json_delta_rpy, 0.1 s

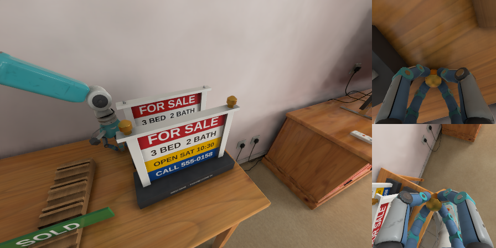R 457 -177 336, 44 11 -89, -81 -38 -44, 21, tips 0 -17 122, 17 0 123, 0 18 123, -17 0 123. L 382 446 24, 0 -6 -100, -89 45 -3, 21, tips 0 16 123, 18 0 122, 0 -18 123, -17 0 123. Base. Head 26 37. Camera 154 38 428, 72 35 -60, 44 -90 0

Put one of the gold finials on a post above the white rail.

{"right": {"grip": 0.05}, "left": {"position": {"x": -0.3, "y": -0.4, "z": 3.3}, "grip": 0.05}}
